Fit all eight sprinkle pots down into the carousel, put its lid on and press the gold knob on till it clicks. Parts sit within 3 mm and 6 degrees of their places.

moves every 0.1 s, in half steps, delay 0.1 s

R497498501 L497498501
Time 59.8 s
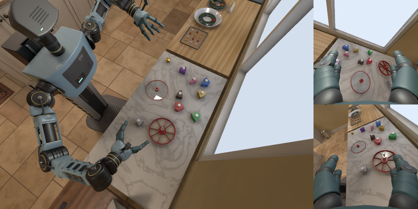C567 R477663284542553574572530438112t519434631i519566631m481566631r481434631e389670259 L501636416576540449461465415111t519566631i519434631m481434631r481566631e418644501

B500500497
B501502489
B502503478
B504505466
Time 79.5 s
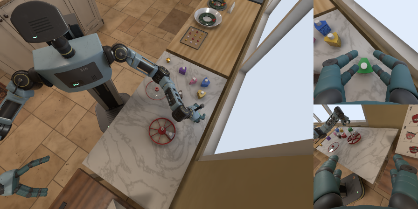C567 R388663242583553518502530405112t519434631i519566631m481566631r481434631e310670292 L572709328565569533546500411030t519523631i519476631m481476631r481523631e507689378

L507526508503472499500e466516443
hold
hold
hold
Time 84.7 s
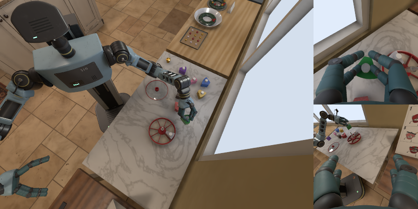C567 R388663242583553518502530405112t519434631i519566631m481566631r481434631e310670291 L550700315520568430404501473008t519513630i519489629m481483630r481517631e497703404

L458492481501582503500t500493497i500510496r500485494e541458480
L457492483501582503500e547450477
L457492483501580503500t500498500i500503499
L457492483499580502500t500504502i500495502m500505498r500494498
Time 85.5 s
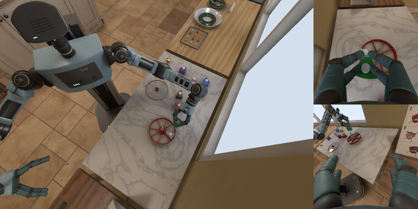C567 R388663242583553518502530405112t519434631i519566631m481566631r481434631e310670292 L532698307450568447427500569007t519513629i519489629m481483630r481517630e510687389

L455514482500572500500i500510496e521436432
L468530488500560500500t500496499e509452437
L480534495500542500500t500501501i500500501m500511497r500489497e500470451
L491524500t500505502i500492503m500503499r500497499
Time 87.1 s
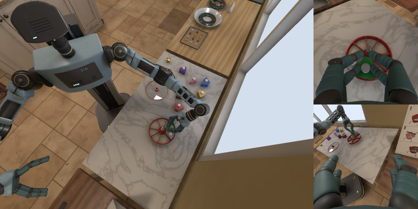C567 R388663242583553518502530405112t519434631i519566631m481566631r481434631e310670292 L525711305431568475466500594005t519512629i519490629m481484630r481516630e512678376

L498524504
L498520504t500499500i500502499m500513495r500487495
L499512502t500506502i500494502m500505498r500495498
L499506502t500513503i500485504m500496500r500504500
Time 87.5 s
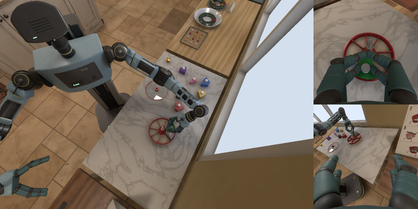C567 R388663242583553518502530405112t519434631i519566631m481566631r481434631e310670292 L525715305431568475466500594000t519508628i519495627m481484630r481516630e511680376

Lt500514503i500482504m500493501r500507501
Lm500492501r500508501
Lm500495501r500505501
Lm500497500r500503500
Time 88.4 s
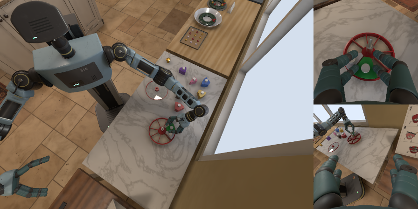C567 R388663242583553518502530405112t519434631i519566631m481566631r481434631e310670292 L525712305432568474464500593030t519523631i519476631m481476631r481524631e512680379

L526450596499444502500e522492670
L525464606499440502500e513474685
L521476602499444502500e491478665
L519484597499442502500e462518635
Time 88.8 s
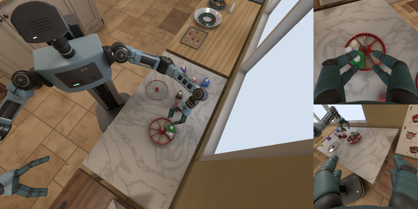C567 R388663242583553519502530405112t519434631i519566631m481566631r481434631e310670292 L530704320444568453436500577030t519523631i519476631m481477631r481523631e514678409

L522490603499434502500e433556616
L530494615502426501500e411574607
L534498624502422501500
L535500627502420501500
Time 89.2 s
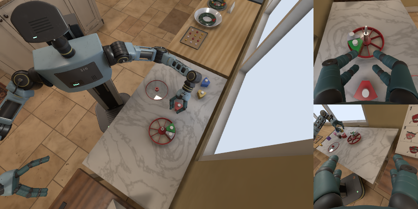C567 R388663242583553519502530405112t519434631i519566631m481566631r481434631e310670291 L533703334462568437415500552030t519523631i519476631m481477631r481523631e505686424

L534500624502418501500
L534500620502418501500
L531500616502418501500
L531502616502420501500
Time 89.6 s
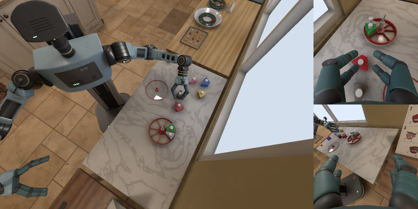C567 R388663242583553518502530405112t519434631i519566631m481566631r481434631e310670291 L540702357499568427400500501030t519523631i519476631m481477631r481523631e481697438

L530502618500420500500
L532502619500420500500
L531502621500418500500
L531502621502418501500
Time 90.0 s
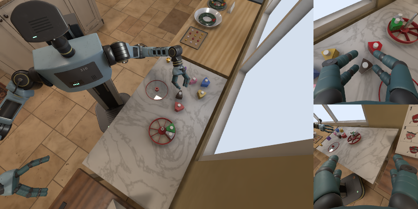C567 R388663242583553518502530405112t519434631i519566631m481566631r481434631e310670291 L546702377532568434410500456030t519523631i519476631m481477631r481523631e465701442

L532504623502418501500
L533504626500418500500
L534508629500420500500e454508497
L533514631500422500500e464508496
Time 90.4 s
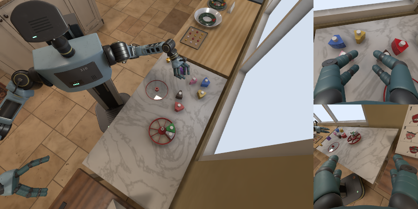C567 R388663242583553518502530405112t519434631i519566631m481566631r481434631e310670291 L552703399559568457441500419030t519523631i519476631m481477631r481523631e455702442

L532524628500424500500
L527538612500434500500
L521554584500446500500
L513552551502464501500
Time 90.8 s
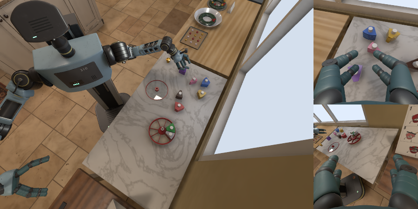C567 R388663242583553518502530405112t519434631i519566631m481566631r481434631e310670291 L558706420571568484478499402030t519523631i519476631m481477631r481523631e451705440

L505536525
hold
hold
L499502502
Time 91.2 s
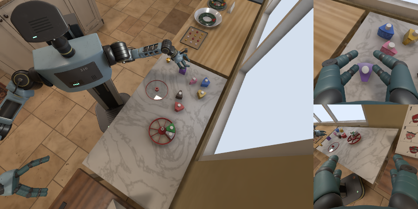C567 R388663242583553518502530405112t519434631i519566631m481566631r481434631e310670291 L559712425573568493490500401030t519523631i519476631m481477631r481523631e450706438

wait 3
L501502503
hold
hold
L499500502
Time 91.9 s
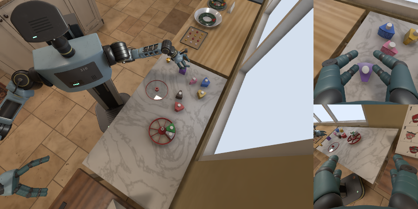C567 R388663242583553518502530405112t519434631i519566631m481566631r481434631e310670291 L559712425573568493490500401030t519523631i519476631m481477631r481523631e450706438

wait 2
L496514503498498499500
L496528503t500495500i500505500m500504500r500495500
L496536503i500510500
L497536501t500494500i500504500m500504500
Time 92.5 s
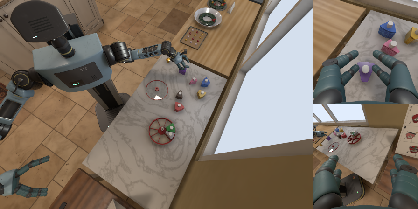C567 R388663242583553518502530405112t519434631i519566631m481566631r481434631e310670291 L559716425573568493491500400023t519520631i519480631m481479631r481520631e448707437

L497530501t500495500i500504500m500504500r500495500
L499520502t500496500i500503500m500504500
L499512502m500504500r500496500
Lt500498499i500502499m500502499r500498499
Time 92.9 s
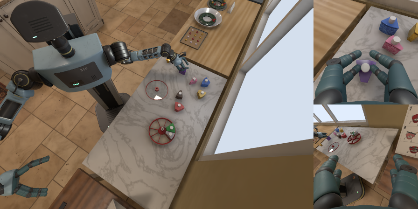C567 R388663242583553518502530405112t519434631i519566631m481566631r481434631e310670291 L559720425573568493491500400013t519515631i519485631m481482631r481517631e447708435

Lt500495498i500506497m500507497r500492497
Lt500492496i500511495m500513495r500487494
Lt500492496i500513495m500516494r500484494
L499496502r500485494
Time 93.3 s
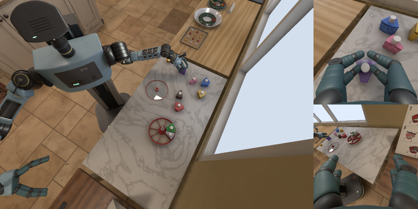C567 R388663242583553518502530405112t519434631i519566631m481566631r481434631e310670291 L558720425573568493491500400000t519508628i519492628m481483630r481515630e447708435

L499478502500502500500t500497499i500505498
L499452502500508500500t500503502i500495502m500506498r500494498e514482525
L496420498500516500500t500505502i500493503m500503499r500497499e525472539
L495394493500524500500t500504502e537462547
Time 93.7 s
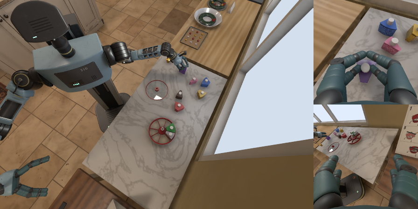C567 R388663242583553518502530405112t519434631i519566631m481566631r481434631e310670291 L558714424572568490487500401002t519510629i519491628m481483630r481516631e449706438

L491380482500532500500t500499500i500501500m500509497r500491497e547458546
L488372470500536500500t500493497i500509496m500515494r500485494e555456543
L482376455500540500500i500510495m500515494r500485494e558456536
L476382441498542499500t500496498e562458529
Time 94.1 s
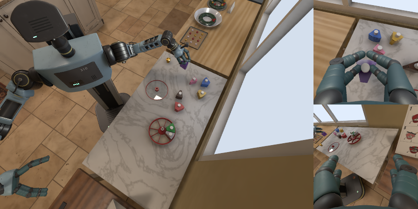C567 R388663242583553518502530405112t519434631i519566631m481566631r481434631e310670291 L556693420569568477468500405000t519507628i519494627m481483630r481515630e457699446

L468396426498542499500t500501500i500500499m500510496r500490496
L461410409498544499500t500505502i500493503m500503499r500497499
L456432395500544500500
L452452386500546500500t500502501i500497501m500506498r500494498
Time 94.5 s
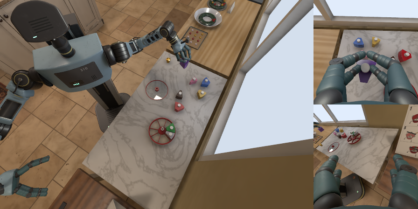C567 R388663242583553518502530405112t519434631i519566631m481566631r481434631e310670291 L550677405561568460446500416004t519511629i519490629m481483630r481516630e467693449

L450472381500546500500t500496499i500506498m500512496r500488496
L446484379498548499500t500493497i500510495m500516494r500485494
L447492377497548501500i500509496r500485494
L445496377497548501500t500497499i500505498m500515495
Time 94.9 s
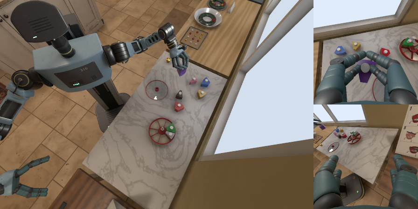C567 R388663242583553518502530405112t519434631i519566631m481566631r481434631e310670291 L542673383548568445425500434000t519507628i519494627m481484630r481515630e475691447

L446498375497548501500t500504501i500495502m500505498r500495498e552480486
L446500375498550499500t500505502i500493503m500503499r500497499
L446500375498550499500t500506503i500492504m500503501r500498501
L445498377498550499500m500504501
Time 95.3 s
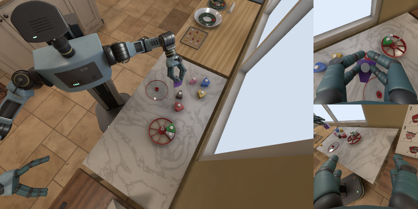C567 R388663242583553518502530405112t519434631i519566631m481566631r481434631e310670291 L533673361531568434409500458006t519512630i519489629m481482631r481516631e485687445

L445498377499550502500m500505500
L445498377499548502500m500505499r500496499
L446498375497548501500m500506499r500495499
L446500375497548501500r500494499e577436449
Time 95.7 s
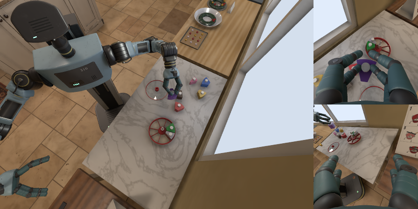C567 R388663242583553518502530405112t519434631i519566631m481566631r481434631e310670291 L525673343513569429402500482011t519514631i519486631m481483632r481517632e495682440

L446500375498548499500m500506498r500494498e576422446
L445504377498546499500m500507498r500493498
L445512377498546499500
L447522377497544501500m500508497r500492497
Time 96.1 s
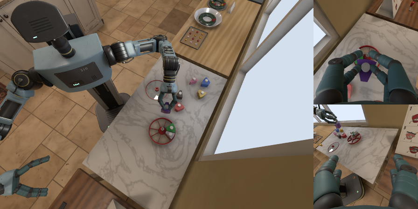C567 R388663242583553518502530405112t519434631i519566631m481566631r481434631e310670291 L514674318490569428401500513011t519514631i519486631m481484632r481517632e511665428

L451540384497544501500
L453558392496542500500r500491497
L462582407496540500500m500509497r500491497
L468600421496538500500m500509496r500491496
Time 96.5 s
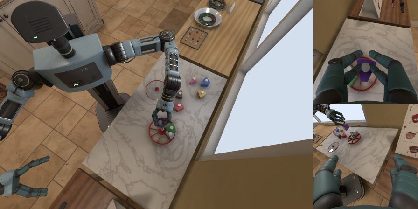C567 R388663242583553518502530405112t519434631i519566631m481566631r481434631e310670291 L506681301474569432407499536011t519514631i519486631m481484632r481516632e517652417

L479614445498536499500r500490496
L487618464498532499500m500510496e504476411
L494608481498526499500r500490496e503498428
L499588493496518498500m500511496r500489496e501504445
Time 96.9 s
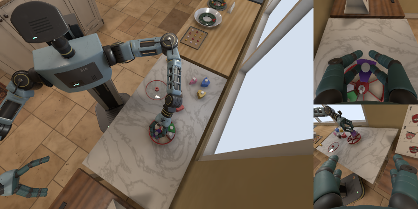C567 R388663242583553518502530405112t519434631i519566631m481566631r481434631e310670292 L502702291458568440417498556011t519514631i519486631m481484632r481516632e519642397

L501556498e500504469
L501526503
Lm500512496r500488496
hold
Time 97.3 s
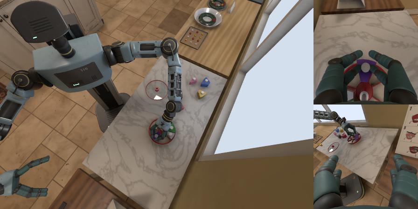C567 R388663242583553518502530405112t519434631i519566631m481566631r481434631e310670292 L502710291456568441420500560011t519514631i519486631m481484632r481516632e520642394

Lm500513495r500488495
Lr500487495
hold
Lm500514495
L499496502r500486495
Lm500515494
hold
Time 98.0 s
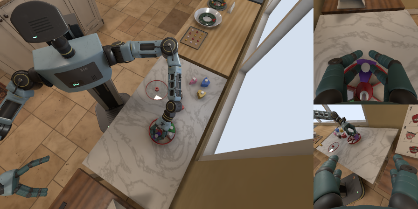C567 R388663242583553518502530405112t519434631i519566631m481566631r481434631e310670292 L502709290456568441420500559011t519514631i519486631m481484632r481516631e520642394

Lr500485495
Lm500516494
Lr500485494
L498502504500498500500r500484494
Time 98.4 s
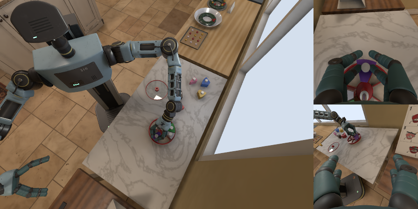C567 R388663242583553518502530405112t519434631i519566631m481566631r481434631e310670292 L502709290456568441420500559011t519514631i519486631m481484631r481516632e520642394

L496508507500494500500m500517494
L496514507m500517493
L497520505500494500500r500483493
L498522504m500518493
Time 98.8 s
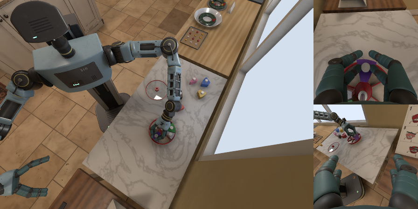C567 R388663242583553518502530405112t519434631i519566631m481566631r481434631e310670292 L502711291458568440418500557011t519514631i519486631m481484632r481516632e520643394

L499522502
L499518502t500510500i500491500m500508495r500493495
L498512504m500506495r500494495
Li500492500m500505495r500495495
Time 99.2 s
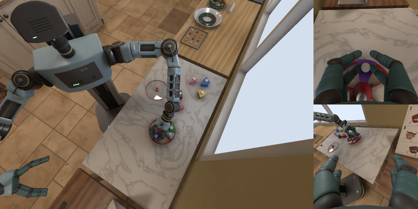C567 R388663242583553518502530405112t519434631i519566631m481566631r481434631e310670292 L502715291458568440417500556020t519519631i519482631m481484631r481517631e520644393

Lm500504496r500496496
L499500502m500503497r500497497
Lm500501498r500499498
Lm500500499r500500499
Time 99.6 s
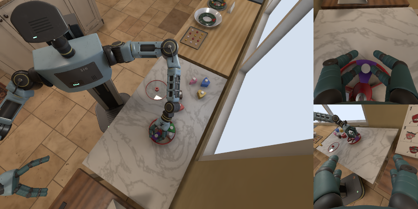C567 R388663242583553518502530405112t519434631i519566631m481566631r481434631e310670292 L502715291458568440417500556030t519523631i519476631m481483628r481517628e520644393

Lm500499501r500501501
Lm500498502r500501502
Lm500497502r500502502
Lm500496502r500504502
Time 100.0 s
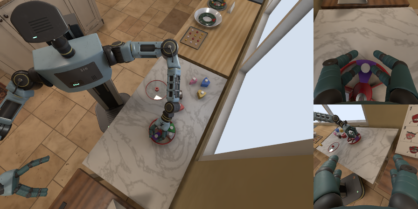C567 R388663242583553518502530405112t519434631i519566631m481566631r481434631e310670292 L502715291458568440417500556031t519524631i519476631m481481629r481519629e520644393

Lm500496502r500504502
hold
L501486503500498500500
L500462504500494500500m500499500r500501500
L509438513502482501500
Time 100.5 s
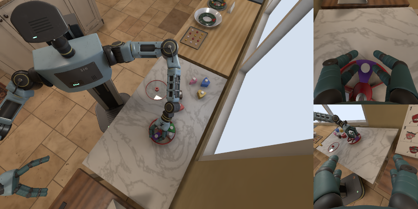C567 R388663242583553518502530405112t519434631i519566631m481566631r481434631e310670292 L502715291459568439417500556031t519524631i519476631m481477631r481523631e520643394

L524420532503462499500
L535422547503450499500
L536442554503450499500e490516596
L534466553503458499500e491580589
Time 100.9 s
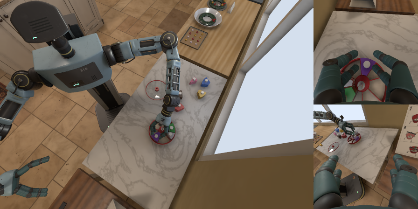C567 R388663242583553519502530405112t519434631i519566631m481566631r481434631e310670292 L507702296473569433407500537031t519524631i519476631m481477631r481523631e518641408

L529482546503464499500e485652575
L533488546503460499500
L547492559504446500500
L564496579505432498500
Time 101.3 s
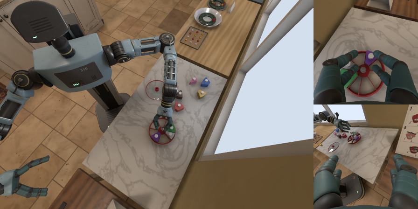C567 R388663242583553519502530405112t519434631i519566631m481566631r481434631e310670291 L512699304488570429401499515031t519524631i519476631m481477631r481523631e514667420

L572498592507422499500
L575500596507420499500
L575502596506420501500
L574504593506420501500
